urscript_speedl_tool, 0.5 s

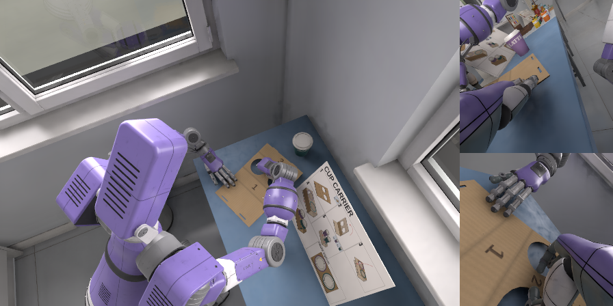R 12 1269 539, 10 99 8, -68 1 74, 13, tips 18 26 107, 18 65 108, 6 43 64, -10 42 56. L -215 1301 565, 10 99 -7, -68 12 72, 30, tips 55 -104 74, 27 -143 97, 5 -155 100, -18 -144 98. Base. Camera 1276, -11 88 46, 99 12 0

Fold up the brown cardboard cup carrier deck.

speedl(in_tool([0.005, -0.001, -0.063, -0.01, -0.66, 0.00]), a=5) # right
rq_move(255) # right
set_thumb([0.000, 0.000, 0.000]) # right
set_index([0.000, 0.000, 0.000]) # right
set_middle([0.000, 0.002, -0.001]) # right
set_ring([0.000, 0.002, -0.002]) # right
speedl(in_tool([0.000, 0.000, 0.000, 0.00, 0.00, 0.00]), a=5) # left
rq_move(216) # left
set_thumb([0.000, 0.000, 0.000]) # left
set_index([-0.001, -0.003, -0.002]) # left
set_middle([-0.002, 0.004, 0.002]) # left
set_ring([0.000, 0.000, 0.000]) # left
set_base([0.000, 0.000, 0.000])
